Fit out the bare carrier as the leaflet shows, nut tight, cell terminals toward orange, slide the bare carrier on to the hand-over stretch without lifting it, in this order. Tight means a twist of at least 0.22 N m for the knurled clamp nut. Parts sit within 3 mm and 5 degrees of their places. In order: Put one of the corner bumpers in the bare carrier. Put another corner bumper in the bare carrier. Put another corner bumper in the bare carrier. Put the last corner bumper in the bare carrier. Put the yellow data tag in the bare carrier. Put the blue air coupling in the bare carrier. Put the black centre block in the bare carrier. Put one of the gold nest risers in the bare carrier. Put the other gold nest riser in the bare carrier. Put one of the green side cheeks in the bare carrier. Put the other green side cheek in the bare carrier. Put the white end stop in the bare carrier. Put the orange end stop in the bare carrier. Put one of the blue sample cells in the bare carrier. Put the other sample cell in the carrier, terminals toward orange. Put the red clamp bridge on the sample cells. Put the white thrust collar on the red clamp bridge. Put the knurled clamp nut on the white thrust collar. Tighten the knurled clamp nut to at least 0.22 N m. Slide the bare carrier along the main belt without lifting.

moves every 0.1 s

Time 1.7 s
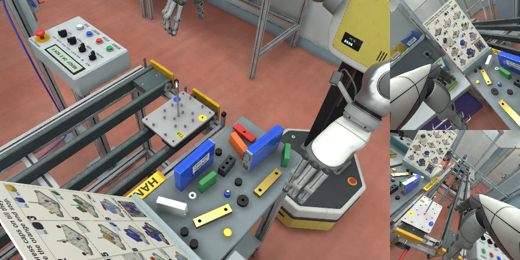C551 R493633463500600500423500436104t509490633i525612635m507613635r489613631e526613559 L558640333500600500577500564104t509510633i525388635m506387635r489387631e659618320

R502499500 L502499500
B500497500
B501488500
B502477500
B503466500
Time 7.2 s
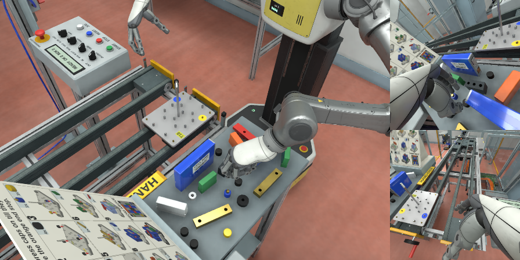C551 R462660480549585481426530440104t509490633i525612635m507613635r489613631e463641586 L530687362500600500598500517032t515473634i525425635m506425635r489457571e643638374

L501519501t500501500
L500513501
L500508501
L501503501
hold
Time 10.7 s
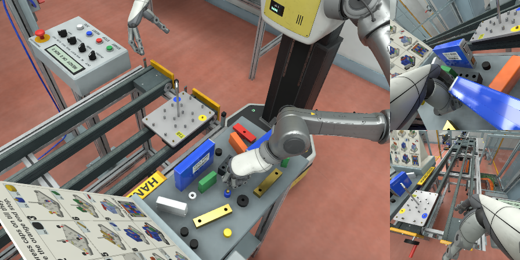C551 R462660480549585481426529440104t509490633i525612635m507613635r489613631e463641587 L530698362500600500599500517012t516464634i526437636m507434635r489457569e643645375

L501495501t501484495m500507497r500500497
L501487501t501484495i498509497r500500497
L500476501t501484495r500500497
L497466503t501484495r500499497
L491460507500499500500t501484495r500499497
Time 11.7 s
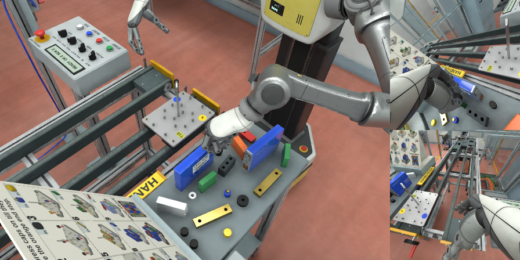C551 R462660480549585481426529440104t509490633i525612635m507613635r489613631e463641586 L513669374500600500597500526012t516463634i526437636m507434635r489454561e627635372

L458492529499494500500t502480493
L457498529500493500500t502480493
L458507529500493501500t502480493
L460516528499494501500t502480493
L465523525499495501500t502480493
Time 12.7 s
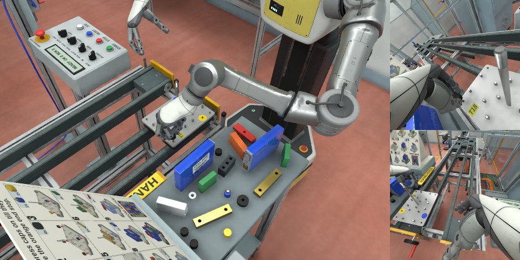C551 R462660480549585481426529440104t509490633i525612635m507613635r489613631e463642586 L480685396500600500591500541012t516463634i526437636m507434635r489453560e589649384

L501509500500499500500t502480493e499504502
Lt502480493
Lt502480493
Lt502480493
Lt502480493
Lt502480493
L502500500t502480493
Lt502480493
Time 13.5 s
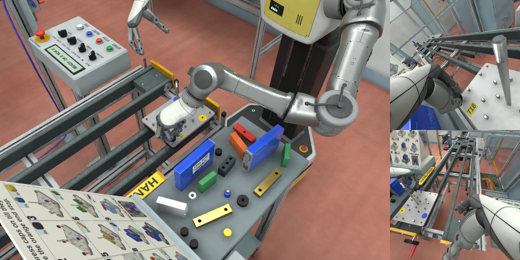C551 R462660480549585481426529440104t509490633i525612635m507613635r489613631e463642586 L480687396500600500591500542012t516463634i526437636m507434635r489453560e590649384

L502499499t502480493
Lt502480493
L502499500t502480493
Lt502480493
Lt502480493
L502500501t502480493
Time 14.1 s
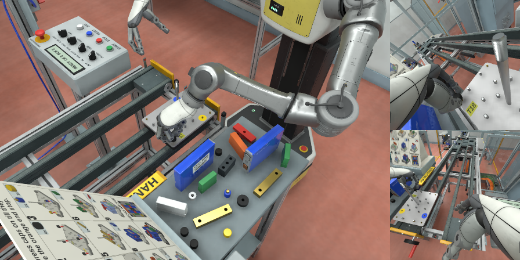C551 R462660480549585481426529440104t509490633i525612635m507613635r489613631e463642586 L481687396500600500591500542012t516463634i526437636m507434635r489453560e590650384

L502501501t502480493m499510496
L502503501t502480493
L502505501t502480493
L502505500t502480493
L501505500t502480493
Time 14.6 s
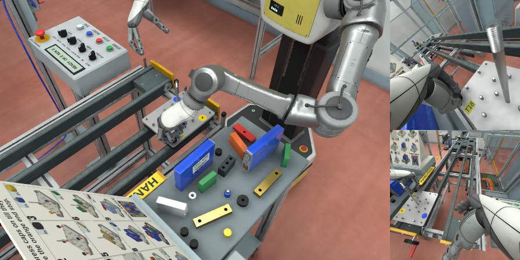C551 R462660480549585481426529440104t509490633i525612635m507613635r489613631e463642586 L481689396500600500591500542011t516463634i526437636m506435635r489453560e590651384

L501505500t502480493m500509496
L501505500t502480493
L502505500t502480493
L502507500t502480493
L501508500500500500500t502480493
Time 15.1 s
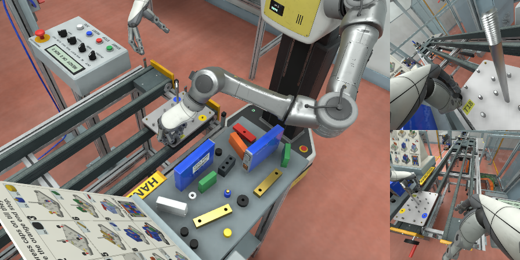C551 R462660480549585481426529440104t509490633i525612635m507613635r489613631e463642586 L481691396500600500591500542011t516464634i526437636m507435635r489453560e590652385

Lt502480493
L502508500t502479492
Lt502479492
Lt502479492
L502507500t502484495i499508497m500506497
L502503500500500500500t501495499i500503499m500502499
L502499500t500501500i500499500m500499500
L502498500
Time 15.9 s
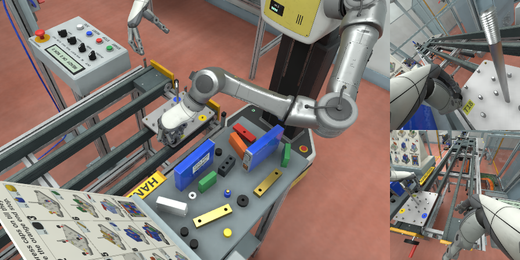C551 R462660480549585481426530440104t509490633i525612635m507613635r489613631e463642586 L481691396499600500591501542013t516465634i526437635m507434634r489453560e591652385

Li499499500m500499500
Lt500501500i499499500m500499500
L502498501t500502500i500497500m500497500
L503492501500501500500t499507500i500491500m500493500r500502503
L504486502500503500500t500502500i500494499m500497500r500502505
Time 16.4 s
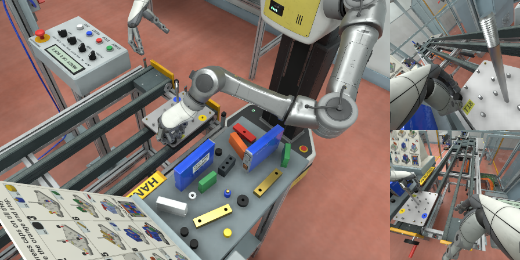C551 R462660480549585481426529440104t509490633i525612635m507613635r489613631e463642586 L481690396500600500591500542021t515469634i526432636m507430635r489453560e591652384

L508485506499507499500t499503500i500494500m500496501r500502506
L511487510499512499500t499503500i500496500m500496501r500501506
L514489513498516500500m500497500r500501505
L516491514498518500500r500501504
L517492515499518499500r500501503
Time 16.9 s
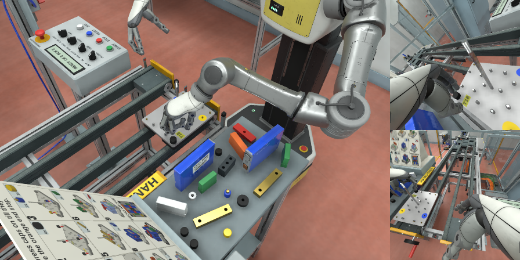C551 R462660480549585481426530440104t509490633i525612635m507613635r489613631e463642586 L487684402500600496598501519032t515474634i526425635m507425635r489456569e596648381

L518492515499518499500
L517491515498519500500e512488493
L517492514498519500500e512487493
L517493512499518500500
L516495510499518500500
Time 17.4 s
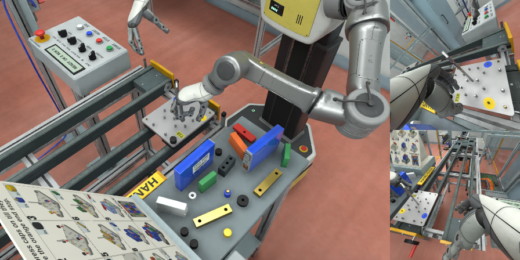C551 R462660480549585481426530440104t509490633i525612635m507613635r489613631e463642586 L495680409498600492599501485033t515474634i526425635m507425635r489457571e603642377

L515496506499519500500
L515497502499519500500
L515498500499519500500
L515499498499518500500
L515500497498518501500
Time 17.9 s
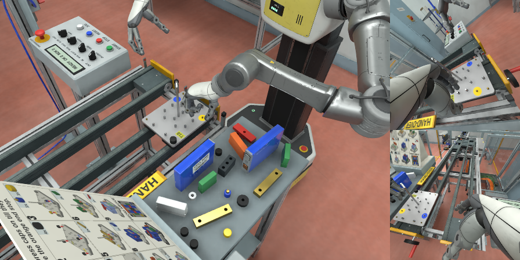C551 R462660480549585481426529440104t509490633i525612635m507613635r489613631e463642586 L503679410495599490588500452033t515474634i526425635m507425635r489457571e610637374

L514500498499519501500
L514500496499519501500
L513500495499518501500
L513502491499518501500
L513504487499518501500
